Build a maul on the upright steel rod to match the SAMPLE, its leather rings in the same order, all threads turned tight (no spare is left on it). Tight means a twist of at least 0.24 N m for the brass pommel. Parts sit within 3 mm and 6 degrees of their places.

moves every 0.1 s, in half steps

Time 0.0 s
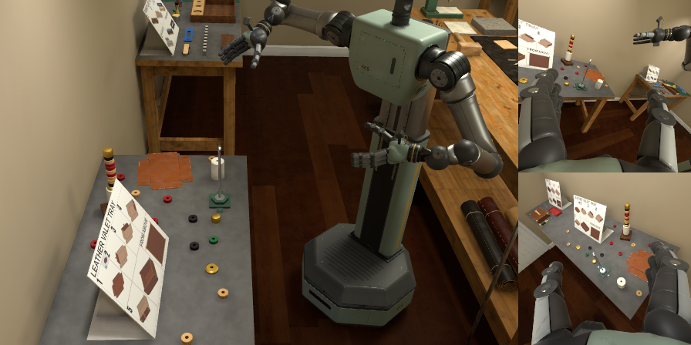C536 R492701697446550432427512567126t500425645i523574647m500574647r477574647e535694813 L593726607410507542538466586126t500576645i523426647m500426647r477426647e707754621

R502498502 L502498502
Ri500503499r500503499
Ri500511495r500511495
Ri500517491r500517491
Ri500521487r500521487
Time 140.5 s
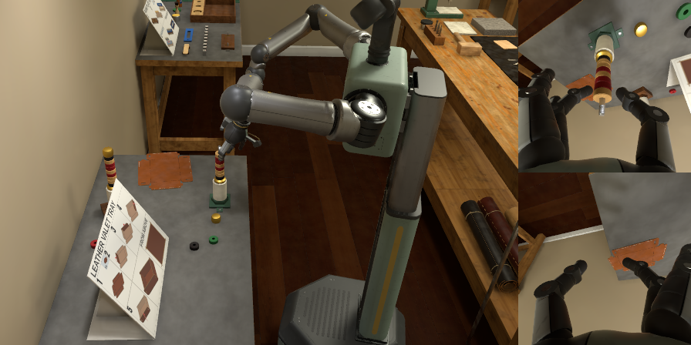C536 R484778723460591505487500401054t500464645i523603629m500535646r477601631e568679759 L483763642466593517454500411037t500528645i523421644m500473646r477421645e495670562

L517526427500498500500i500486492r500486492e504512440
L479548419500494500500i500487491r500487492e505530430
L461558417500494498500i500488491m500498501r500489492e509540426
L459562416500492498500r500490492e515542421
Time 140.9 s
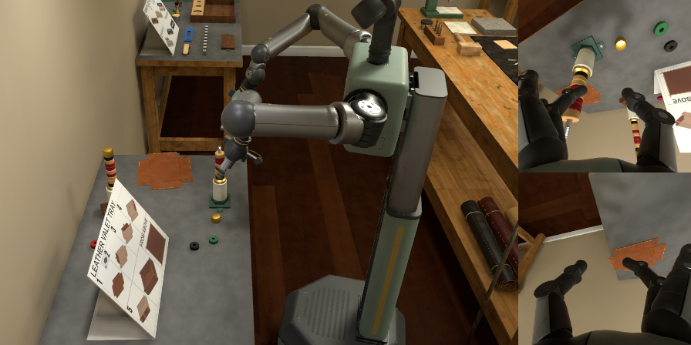C536 R484778723460591505487500401054t500464645i523603629m500535646r477601631e568679759 L481772625466593516457500410052t500536644i523404634m500466646r477404635e496675547

L459560414500492498500i500494495e519536425
L461558415500494498500
L461558415500492500500r500498498
L461560415500492500500
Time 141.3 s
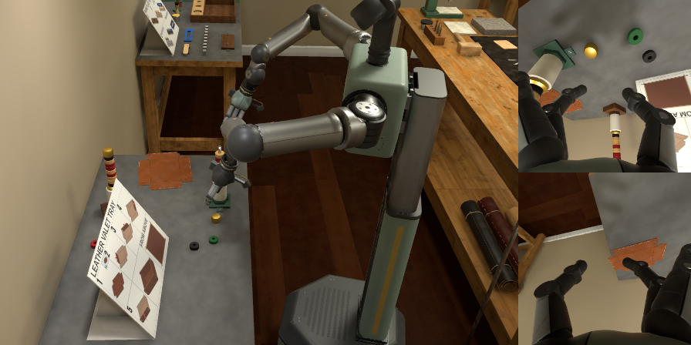C536 R484777723460591505487500401054t500464645i523603629m500535646r477601631e568679759 L472786607467593514462500407053t500536644i523398629m500465647r477398630e501683531

L461558417500494500500
L461560417500492500500e522526457
L461562421500492500500e519526471
L465562431500494500500e513526479
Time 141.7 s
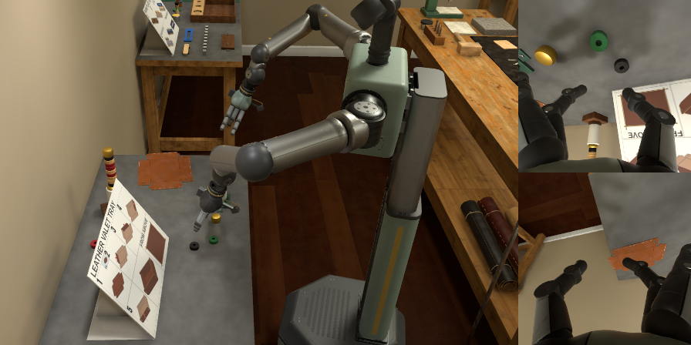C536 R484777722460591505487500401054t500464645i523603629m500535646r477601631e568679759 L462799589466593512468500405053t500536644i523398629m500465647r477397629e506690522

L480556455
L493546480500500500500
L500526496
hold
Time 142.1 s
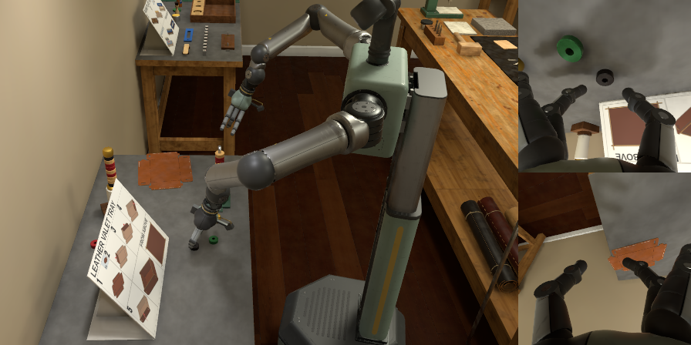C536 R484777722460591505487500401054t500464645i523603629m500535646r477601631e568679759 L459810583467594511469500405053t500536644i523398629m500465647r477397629e507694521

L502498500
hold
hold
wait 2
L500498502
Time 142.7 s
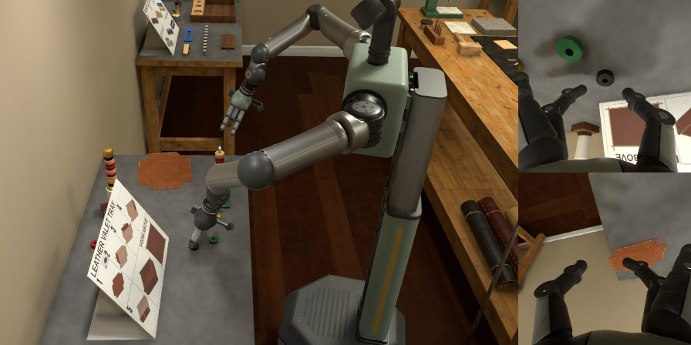C536 R484777722460591505487500401054t500464645i523603629m500535646r477601631e568679759 L459810583466594511469500405053t500536644i523398629m500465647r477397629e507694521

hold
hold
hold
L500508500t500497501m500504500
L498518502t500496501m500505500
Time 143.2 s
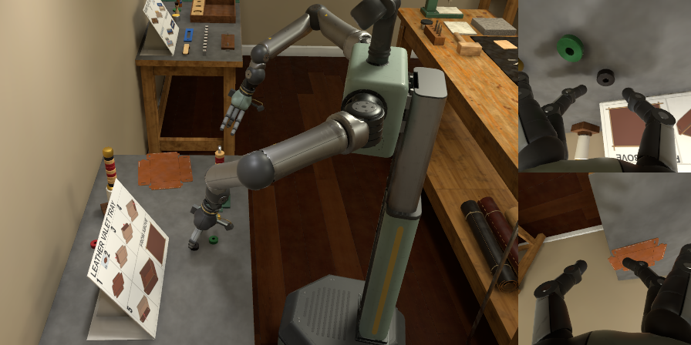C536 R484777723460591505487500401054t500464645i523603629m500535646r477601631e568679759 L458810584466594511469500405052t500536645i523398629m500466647r477397629e507695522

L496528504t500495501m500505500
L496532504t500495500m500505500
L498528502t500494500m500505500
L500516500t500494500m500506500
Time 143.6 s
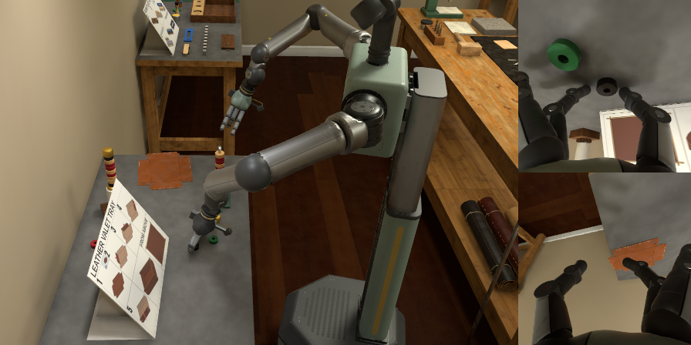C536 R484778723460591505487500401054t500464645i523603629m500535646r477601631e568679759 L457817585467594511469500405041t500531645i523398629m500472647r477397629e505699524

L502506498500498500500t500494500m500506500
L502504498t500494500m500505500
L502504498500496500500t500494500m500506500
Lt500494500m500506500
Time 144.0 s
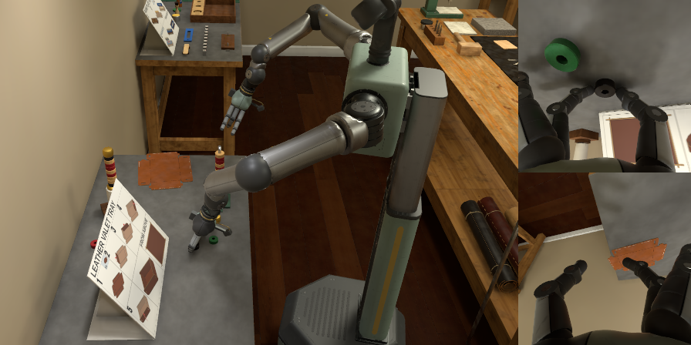C536 R484777723460591505487500401054t500464645i523603629m500535646r477601631e568679759 L457817584466593510471500404031t500526645i523398629m500477647r477397629e505699525

L504504500500498500500t500494500m500506500
L504500500500498500500t500493498i500501501m500509497r500501501
L504478500500500498500t500488495i500504504m500517493r500506505
L506452502500504498500t500483493i500506505m500525489e500472494
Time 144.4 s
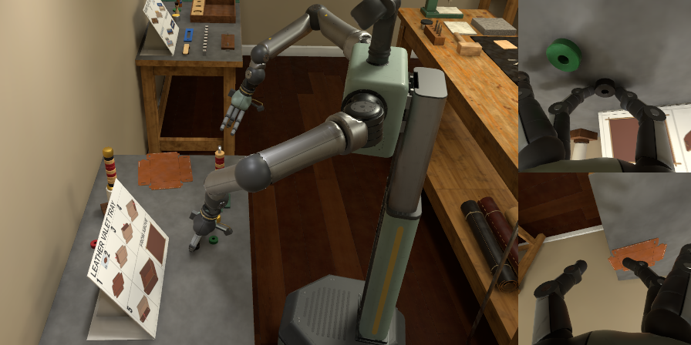C536 R484778723460591505487500401054t500464645i523603629m500535646r477601631e568679759 L457816585466594510471500404027t500524645i523398630m500479647r477399630e505699524

L519426517500506500500t500485494i500506505m500522491r500506505e500458492
L537416535500506500500t500491497i500506505m500514495r500506505e498454494
L550414550500506500500t500493498i500506505m500512496r500507505
L554420556500506500500t500491497i500507505m500514495r500507505
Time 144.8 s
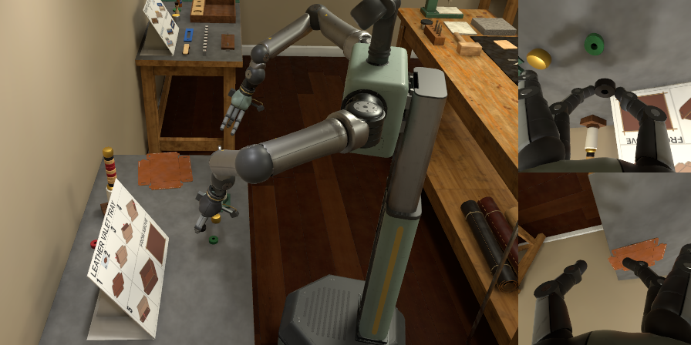C536 R484777722460591505487500401054t500464645i523603629m500535646r477601631e568679759 L464799591467594512467500406027t500524645i523405636m500479646r477407637e506689523

L552426558500506500500t500489497m500517494r500507504
L546424562500506500500t500488496m500520492r500507504
L539420565498506500500t500486495i500504502m500522491r500507504e476458549
L533418567498506500500t500484495i500505503m500524490r500507504e476452555
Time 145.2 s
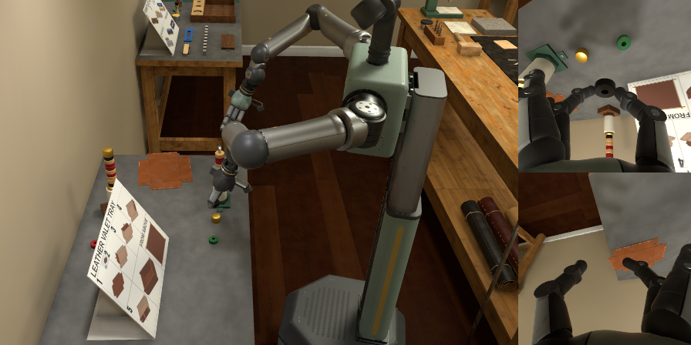C536 R484777722460591505487500401054t500464645i523603629m500535646r477601631e568679759 L474782605467593513462500407026t500524645i523412640m500480646r477415642e502681529

L525420569500506500500i500505503r500506503e478450561
L519418573500506498500t500487496i500505503m500520492
L513422576500506498500t500489496m500518493r500503501
L507424578500506500500t500494498m500511496r500503501
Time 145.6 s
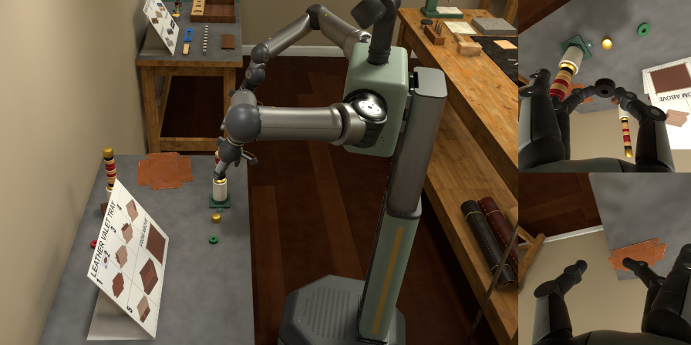C536 R484778723460591505487500401054t500464645i523603629m500535646r477601631e568679759 L479765621468594515458500409026t500523645i523417644m500479646r477421645e498670542

L499428578500506500500i500501500
L495432578500504500500e497456570
L495436574500504500500m500511497
L495446566500504500500i500502501
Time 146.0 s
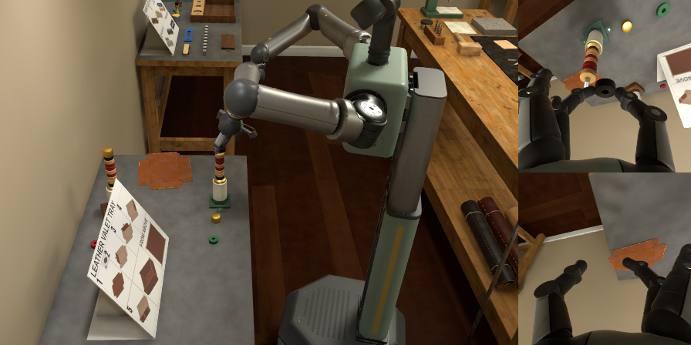C536 R484778723460591505487500401054t500464645i523603629m500535646r477601631e568679759 L478750638468594516455500411027t500524645i523419644m500479646r477423645e498661557

L494470552500504500500
L495490538
L499504518
L500510504
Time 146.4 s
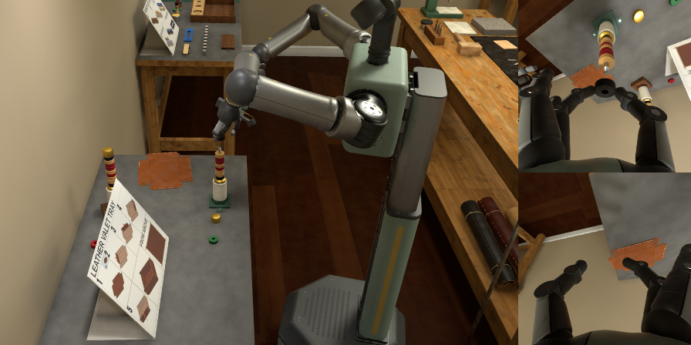C536 R484778723460591505487500401054t500464645i523603629m500535646r477601631e568679759 L477746647469594516453499412027t500524645i523421645m500479646r477423645e498660566

L502512496
L502508496
L504504498
L504502498
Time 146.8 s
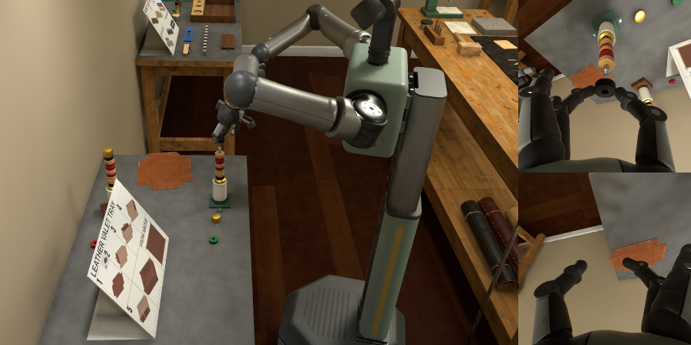C536 R484777723460591505487500401054t500464645i523603629m500535646r477601631e568679759 L477748647469594516453500412027t500524645i523421645m500479646r477423645e497661566

L502502498
hold
hold
hold
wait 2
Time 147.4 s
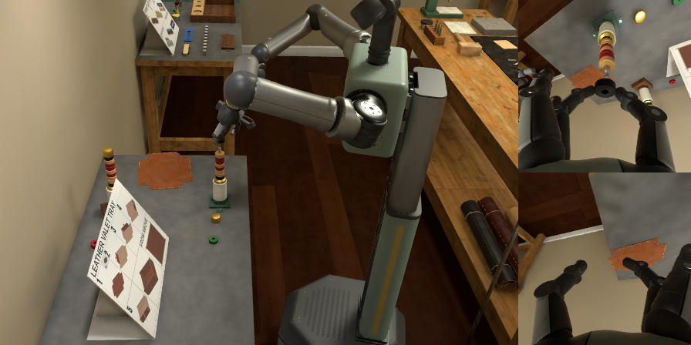C536 R484778723460591505487500401054t500464645i523603629m500535646r477601631e568679759 L477749647469594516453500412027t500524645i523421645m500479646r477423645e497661566

L504498494
hold
hold
hold
L500510496
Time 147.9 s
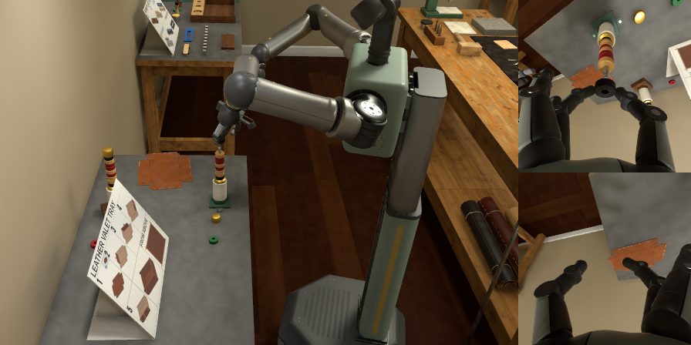C536 R484778723460591505487500401054t500464645i523603629m500535646r477601631e568679759 L477749647469594516453500412027t500524645i523421645m500479646r477423645e497661565

L496522496
L498520496
L500512496
L502508496
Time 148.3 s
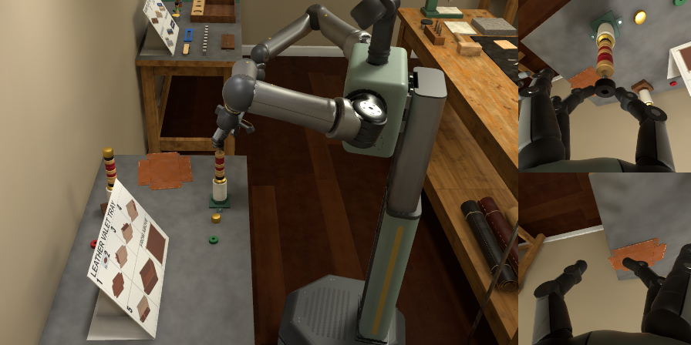C536 R484778723460591505487500401054t500464645i523603629m500535646r477601631e568679759 L476753647469594516453500412027t500524645i523421645m500479646r477423645e496664565

L502506498
L502506498
L502506498
hold
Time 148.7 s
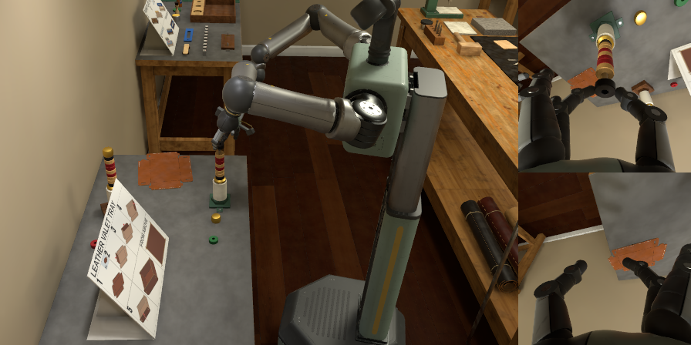C536 R484778723460591505487500401054t500464645i523603629m500535646r477601631e568679759 L476755647469594516453500412027t500524645i523421645m500479646r477423645e496665566

hold
hold
L502514496
L502528496
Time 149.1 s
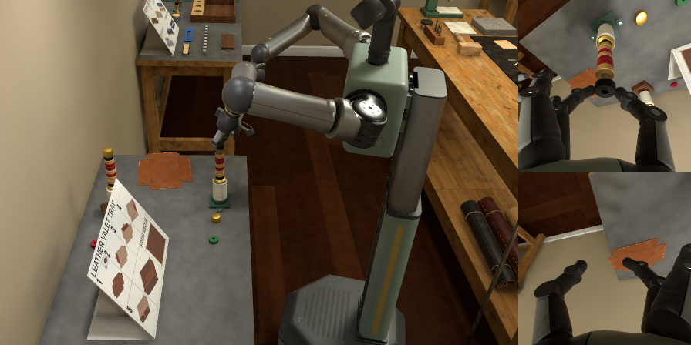C536 R484777723460591505487500401054t500464645i523603629m500535646r477601631e568679759 L476756647469594516453500412027t500524645i523421645m500479646r477423645e496666566

L502528498e496514504
L502520498t500493498i500501500m500513496r500499500e498506504
L504516496t500491498m500514495
Lt500490497m500515494
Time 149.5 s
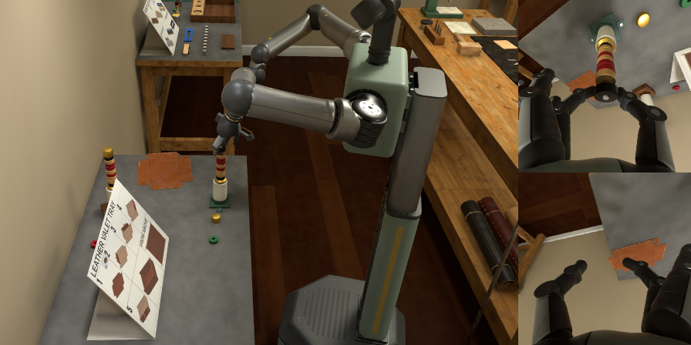C536 R484778723460591505487500401054t500464645i523603629m500535646r477601631e568679759 L476761647469594516453500412020t500522644i523422645m500484645r477422645e495668567

Lt500490497
Li500501500m500506499r500501500
L502496498t500498500m500500502
Lt500499501
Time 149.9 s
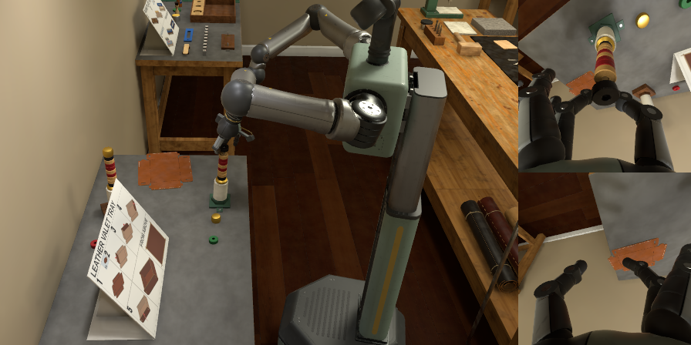C536 R484777723460591505487500401054t500464645i523603629m500535646r477601631e568679759 L476761647469594516453500412002t500513642i523423645m500494642r477423645e495668566

Lt500499501m500500501
Lt500504502i500494497m500495502r500494497
L502498498500498500500t500515502i500484491m500482503r500484491
Lt500523502i500480488m500472503r500482489
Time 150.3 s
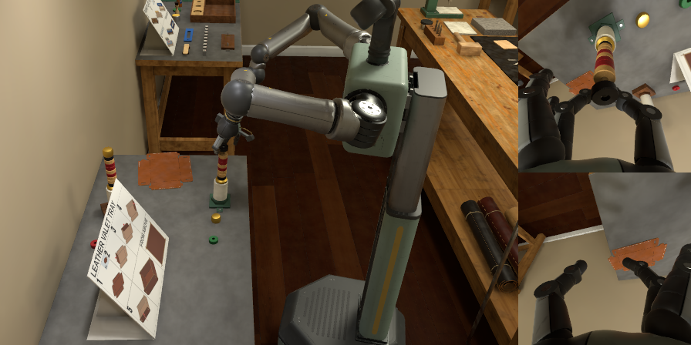C536 R484778723460591505487500401054t500464645i523603629m500535646r477601631e568679759 L476761647469594516454500411010t500517644i523417642m500489644r477417642e495667567

L504500496500498500500t500521501i500482488m500473502r500482488
L518498489i500488491m500477501r500487491
L533494479i500494495m500488500r500492494
L547492468500504500500i500497497m500498500
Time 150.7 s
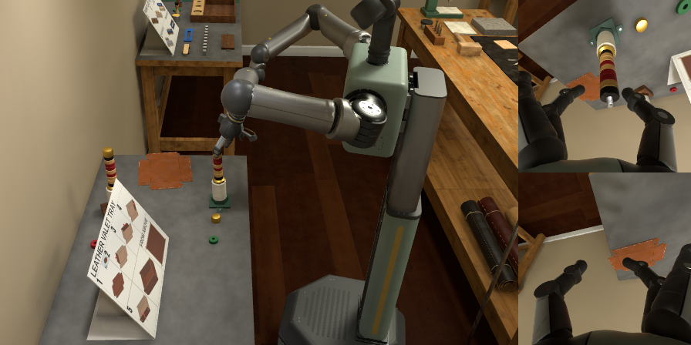C536 R484778723460591505487500401054t500464645i523603629m500535646r477601631e568679759 L480760645469594516454500411058t500537645i523399630m500461646r477398630e495667565

L556498458500508498500i500498499
L534522457496516494500
L503546462490526490500m500502500
L485560465488530488500
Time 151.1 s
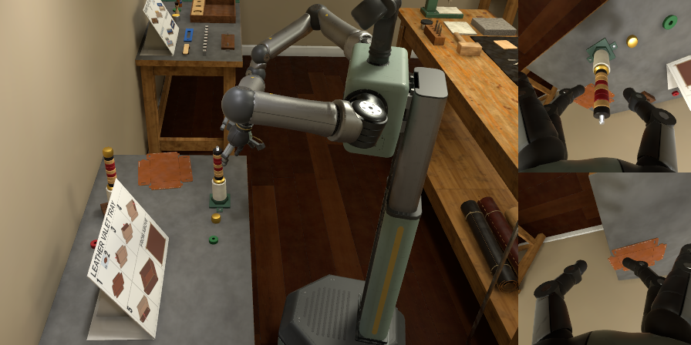C536 R484777723459591505487500401054t500464645i523603629m500535646r477601631e568679759 L486765636474595515444498417058t500538645i523397629m500462646r477398629e495670558

L479560467490530488500e497530484
L479560467488530488500e498522488
L481560467488530488500
L483558469490530488500
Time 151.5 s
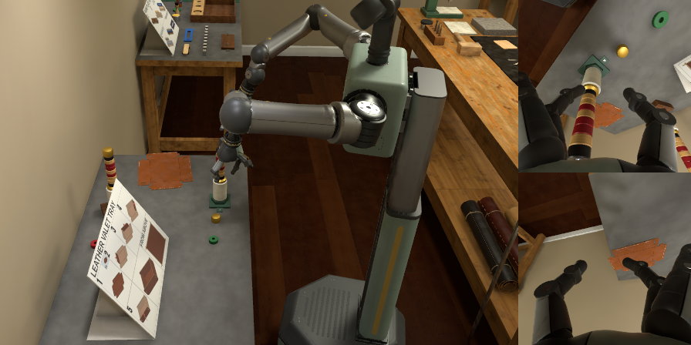C536 R484778723460591505487500401054t500464645i523603629m500535646r477601631e568679759 L481779629486598511426497433057t500538645i523397629m500463646r477398629e495676556

L481556469490530490500
L481560467488532490500
L481560469490530488500
L481562471490526490500
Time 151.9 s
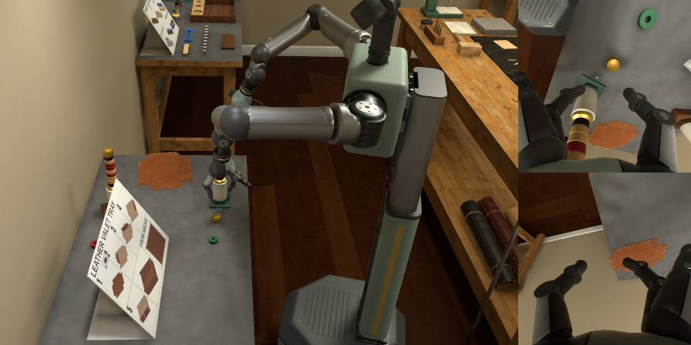C536 R484778723460591505487500401054t500464645i523603629m500535646r477601631e568679759 L477792623496600504412499452057t500538645i523397629m500463646r477398629e494682558

L483566473490524492500e495530534
L489558480494514496500
L498546490
L502526496
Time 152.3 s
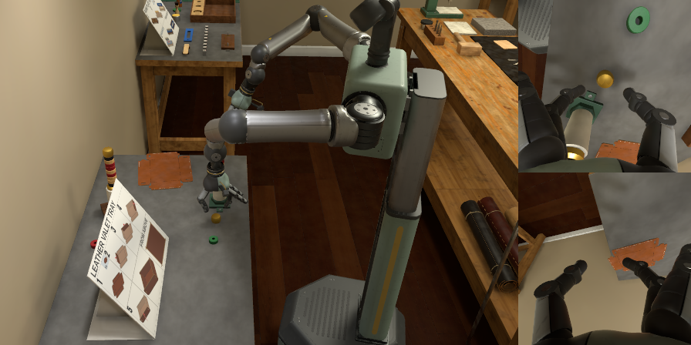C536 R484778723460591505487500401054t500464645i523603629m500535646r477601631e568680759 L474805619500600499407500462057t500538645i523397629m500463646r477398629e493688563

L502508498502500500500
hold
L502498498
Re492490496 Lt500499500m500501500
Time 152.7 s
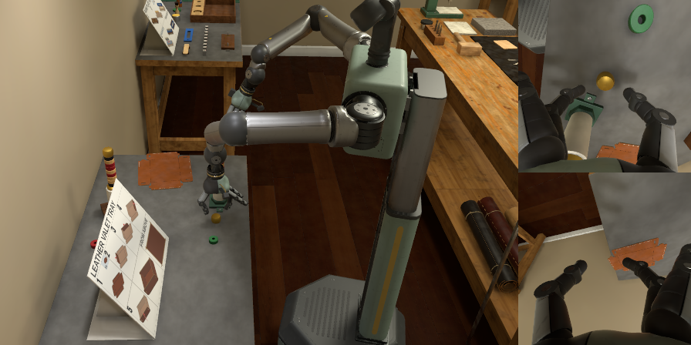C536 R484777723460591505487500401054t500464645i523603629m500535646r477601631e568680759 L474807619500600500407500463057t500538645i523397629m500463646r477398629e494689562

L502508500t500495500m500505500
L502522500
L504538498t500495500m500505500
L500542500500500502500t500495500m500505500
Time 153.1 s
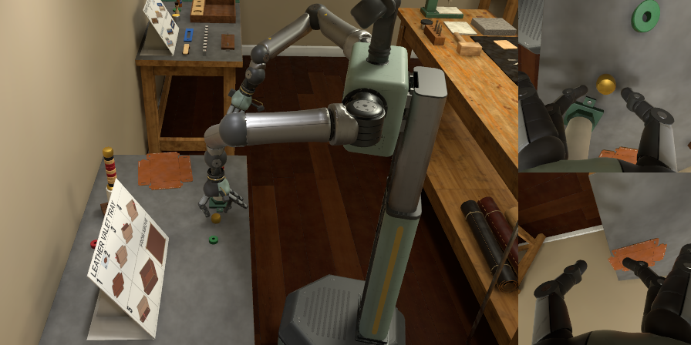C536 R484778723460591505487500401054t500464645i523603629m500535646r477601631e568679759 L474811619500600500407500463049t500534645i523397629m500467646r477398629e494692564

L502534500t500495500
L502520500t500495500m500504500
L502510498t500495500m500504500
L502502496500498500500t500495500m500504500
